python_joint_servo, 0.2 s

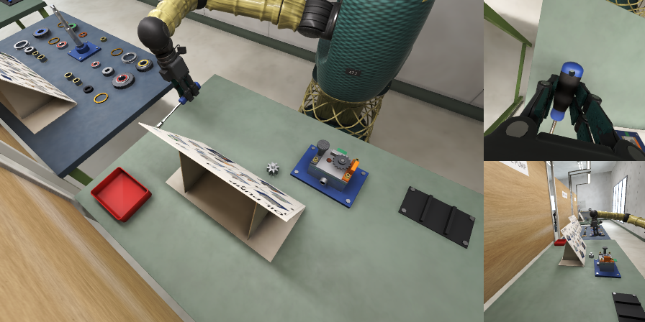R joints 135 76 59 102 -68 -102 39, 616 -533 94, -10 13 -99, 24 97 11, 32. Torso joints 407. Base. Camera 1113 -21 674, -44 -29 -85, -43 90 -8
arm.servo_j([2.350, 1.333, 1.029, 1.775, -1.195, -1.784, 0.679])
arm.gripper.move(0.032)
torso.move(0.407)
base.move(0.000, 0.000, 0.000)

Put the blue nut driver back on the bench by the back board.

arm.servo_j([2.311, 1.302, 0.997, 1.727, -1.308, -1.695, 0.554])
arm.gripper.move(0.022)
